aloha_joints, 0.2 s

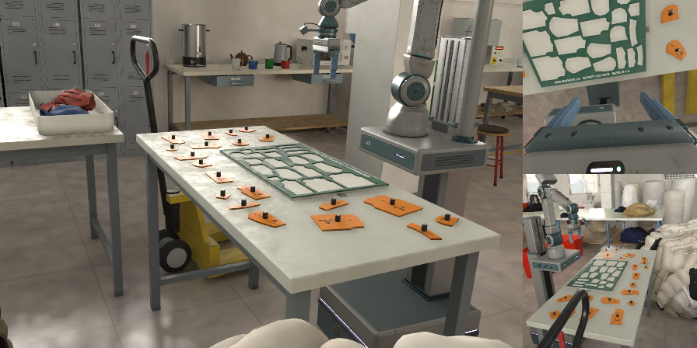R joints 19 -9 -4 124 -1 65 -22, 345 -119 1131, 0 0 -100, 0 -100 0, 110. Torso joints 536. Base. Camera 1254 1515 1329, -37 -88 -30, -93 38 4
[0.326, -0.164, -0.062, 2.169, -0.011, 1.135, -0.383, 1.00, 0.536, 0.000, 0.000, 0.000]

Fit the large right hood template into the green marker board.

[0.327, -0.169, -0.063, 2.173, -0.011, 1.136, -0.384, 1.00, 0.536, 0.047, 0.001, 0.040]
